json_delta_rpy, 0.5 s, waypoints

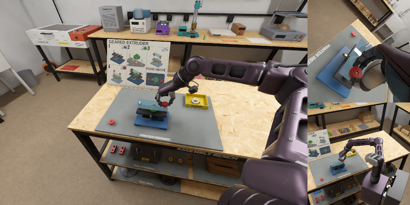R 471 -241 130, 0 -1 -100, 54 84 -1, 21, tips 11 23 104, 21 55 105, 5 56 105, -8 33 50, -18 34 45. Base. Head -24 42. Camera 127 -37 492, 68 -30 -67, -40 -92 0

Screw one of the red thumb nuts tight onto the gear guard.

{"arm": {"position": {"x": -0.1, "y": 0.3, "z": 0.6}, "rotation": {"roll": 0.2, "pitch": -0.3, "yaw": -53.6}, "grip": 0.08, "thumb": {"thumb_x": 3.4, "thumb_y": 13.9, "thumb_z": -3.0}, "index": {"index_x": -2.1, "index_y": -6.8, "index_z": -1.9}, "middle": {"middle_x": -0.9, "middle_y": -5.9, "middle_z": -2.0}, "ring": {"ring_x": 0.1, "ring_y": 1.9, "ring_z": -2.7}, "little": {"little_x": 0.0, "little_y": 1.0, "little_z": -2.0}}, "base": {"forward": 0.1, "left": 0.0, "turn_left": 0.0}, "head": {"pan": 0.2, "tilt": 0.1}}
